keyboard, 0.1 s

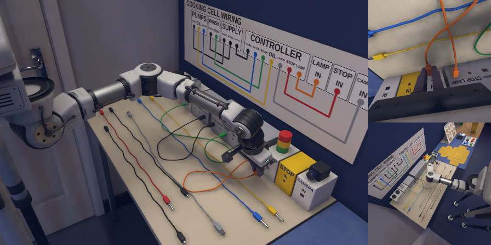R 238 660 705, 29 94 18, -52 0 85, 13. Base. Camera 715, 0 56 83, 100 0 0

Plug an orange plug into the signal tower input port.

> d4 f1 w3 x13
